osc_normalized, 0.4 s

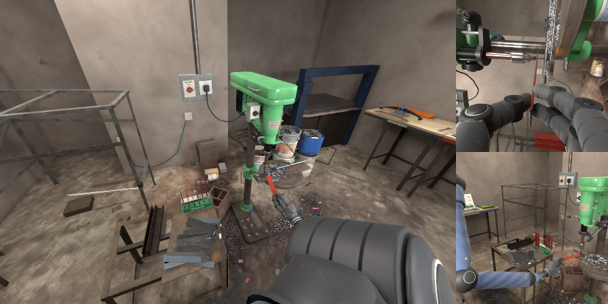R 460 -868 234, 92 -38 8, 7 -3 -100, 0, tips 0 -9 175, 15 10 177, -15 10 177. Base. Head -45 32. Camera 114 -73 1084, 60 -60 -53, -71 -71 0

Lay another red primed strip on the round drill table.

[-0.003, -0.023, -0.008, -0.026, 0.008, -0.008, 1.00, 0.000, 0.000, 0.000, 0.000, 0.000, 0.000, 0.000, 0.000, 0.000, 0.000, 0.000, 0.000, 0.000, 0.000]
